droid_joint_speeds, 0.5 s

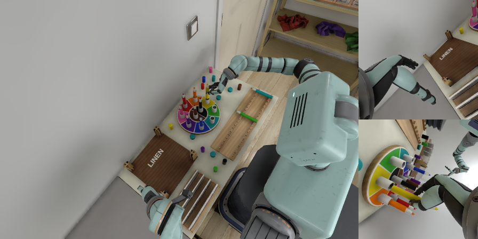R joints 32 64 -20 103 -75 57 33, 540 -216 865, 75 44 -49, -50 86 0, 6, tips 14 25 105, 14 49 106, 5 38 52. L joints -1 94 39 138 112 -96 80, 397 328 1006, 0 0 -100, -100 0 0, 81, tips 13 10 103, 18 -89 104, 3 -90 105. Torso joints 167. Base. Camera 223 294 1684, 37 -32 -87, -80 -59 -12

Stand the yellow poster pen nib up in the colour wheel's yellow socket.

[-0.01, -0.03, -0.02, -0.02, 0.00, 0.00, -0.02, 1.00, 0.000, 0.000, 0.000, 0.000, 0.000, 0.000, 0.000, 0.000, 0.000, 0.00, 0.00, 0.00, 0.00, 0.00, 0.00, 0.00, 0.00, 0.000, 0.000, 0.000, 0.000, 0.000, 0.000, 0.000, 0.000, 0.000, 0.000, 0.000, 0.000, 0.000]
